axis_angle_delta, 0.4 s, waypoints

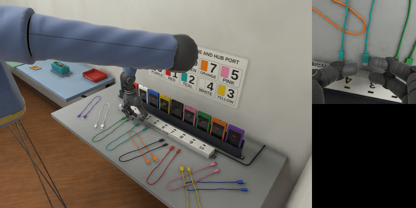R 672 -130 895, 13 -5 -99, -21 98 -7, 18, tips 0 -21 158, 15 19 160, -15 19 160. Base. Camera 39 -950 1661, 58 61 -54, 73 -69 1

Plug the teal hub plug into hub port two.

position: -0.9 -0.1 -4.5; rotation: 0.35 0.86 0.36 0.9; gripper: 1.8; thumb: 0.0 0.0 0.0; index: 0.0 0.0 0.0; middle: 0.0 0.1 0.0
base: 0.0 0.0 0.0
